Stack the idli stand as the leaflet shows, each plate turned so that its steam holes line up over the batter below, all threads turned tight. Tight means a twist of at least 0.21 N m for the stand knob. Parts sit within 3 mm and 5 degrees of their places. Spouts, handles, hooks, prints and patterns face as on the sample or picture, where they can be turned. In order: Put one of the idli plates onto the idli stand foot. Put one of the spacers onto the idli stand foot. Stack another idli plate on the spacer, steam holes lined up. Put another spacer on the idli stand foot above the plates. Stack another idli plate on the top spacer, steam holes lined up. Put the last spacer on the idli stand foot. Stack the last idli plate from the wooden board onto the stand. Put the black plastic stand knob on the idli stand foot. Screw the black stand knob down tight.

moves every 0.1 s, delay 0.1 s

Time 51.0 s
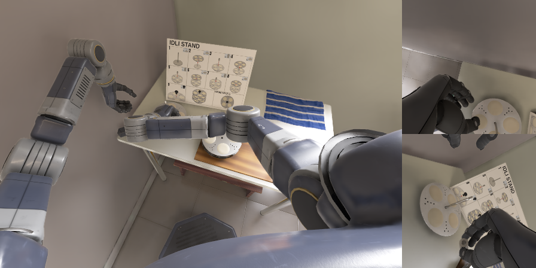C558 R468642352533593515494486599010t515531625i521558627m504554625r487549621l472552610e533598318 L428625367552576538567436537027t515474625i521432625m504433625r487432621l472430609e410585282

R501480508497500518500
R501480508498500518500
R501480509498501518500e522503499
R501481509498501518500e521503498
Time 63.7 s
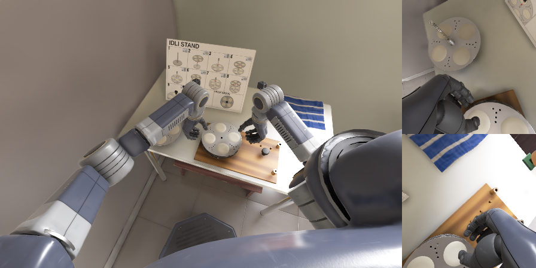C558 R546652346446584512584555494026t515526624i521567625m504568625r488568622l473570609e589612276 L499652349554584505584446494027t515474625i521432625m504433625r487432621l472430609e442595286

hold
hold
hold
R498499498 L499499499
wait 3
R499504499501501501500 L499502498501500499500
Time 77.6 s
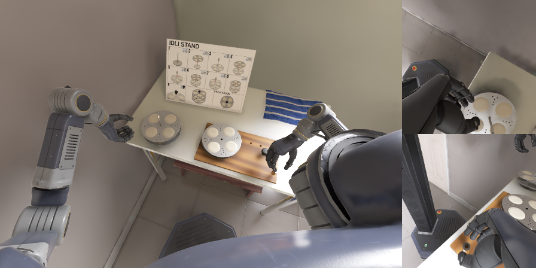C558 R577658308504587450400500493031t515524624i521570625m504570625r487570622l473573609e607596266 L430631341549562562543421544027t515474625i521432626m504433625r487432622l472430609e407612253

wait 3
L499500499
R498500500 L498500499
hold
hold
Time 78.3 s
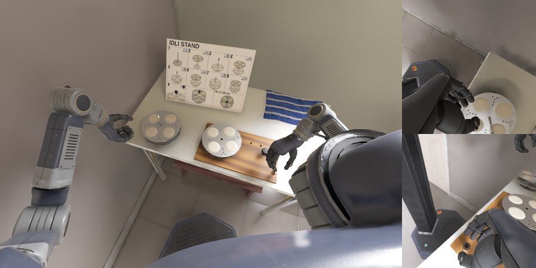C558 R577658308504587450400500493031t515524624i521570625m504570625r487570622l473573609e607596266 L430631341549562562543421544027t515474625i521432626m504433625r487432622l472430609e407612253

hold
R498502498
R495506498e501497503
R495511498e502495506
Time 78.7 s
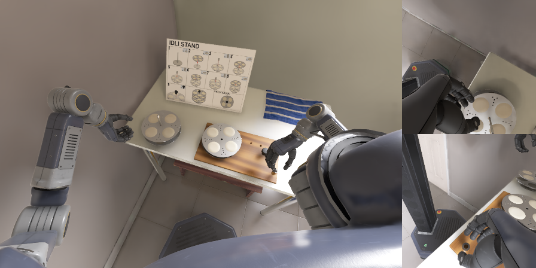C558 R576660308504587450400500493031t515524624i521570625m504570625r487570622l473573609e607596266 L430631341549562562543421544027t515474625i521432626m504433625r487432622l472430609e407612253

R496514499t500503500i500497500m500496500r500495500l500497500e500498506
R498515499t500504500i500496500r500494500l500496500
R499514499t500504500i500496500m500495500r500494500l500495500
R499509499t500504500i500496500m500495500r500494500l500495500
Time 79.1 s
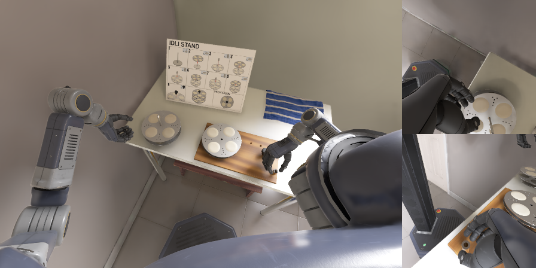C558 R575666308503586450400500493023t515528624i521566625m504566625r487564622l473569610e606597268 L430631341549562562543421544027t515474625i521432626m504433625r487432622l472430609e407612253

R499504499t500503500i500496500m500495500r500494500l500495500
Rt500503500i500496500m500495500r500494500l500494500
Rt500503500i500496500m500495500r500494500l500494500
Rt500504500i500496500m500495500r500494500l500494500
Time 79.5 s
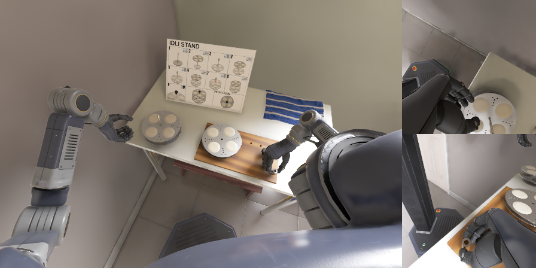C558 R575667308503587450400500493015t515531624i521562625m504560625r487557622l472562610e606597269 L430631341549562562543421544027t515474625i521432626m504433625r487432622l472430609e407612253

Rt500501500i500495500m500495500r500494500l500494500
R501500499t500499500i500495500m500501500r500495500l500494500
R501499499t500505499i500499499m500499499r500501500l500498500 L500499499
R500493499t500511498i499498499m500498499
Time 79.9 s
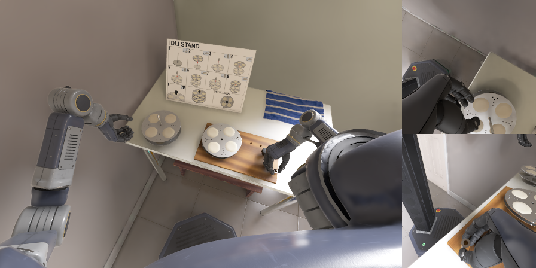C558 R575667308503587450400500493013t516530625i522558626m504558625r487552622l472555610e606597269 L430631341549562562543421544027t515474625i521432626m504433625r487432622l472430609e407612253

R499486499t501515496i499496498m500496499r500502500
R495478501500501500500t500511497m500497499
R489473503500503500500t500507498i500495498
R478474508500508500500e503496498
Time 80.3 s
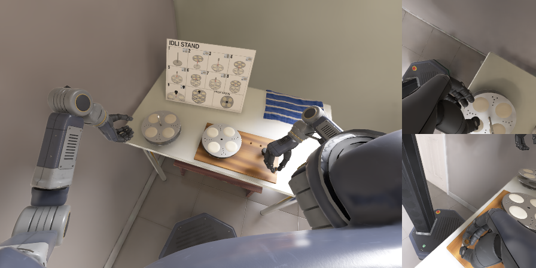C558 R573659309503587450400500495011t516533624i521560625m504558626r488554622l472556610e607595267 L430631341549562562543421544027t515474625i521432626m504433625r487432622l472430609e407612253

R468478513500513500500e500500499
R460482517501516499500e496506500
R456485518501518499500t500509497i499494498m500496498e494509500
R455486518501519500500t500508497i500495498e494509501
